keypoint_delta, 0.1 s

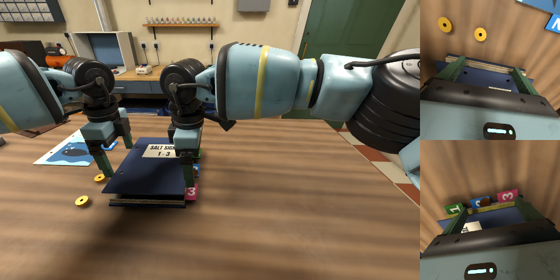R -43 293 319, 1 100 0, -3 0 -100, 104. L -242 294 351, -1 100 0, 3 0 100, 104. Base. Head -7 34. Camera 350, 0 56 83, 100 0 0

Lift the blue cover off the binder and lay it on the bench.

R500499499496500497497500506 L505498499504501501504501501 B500500500
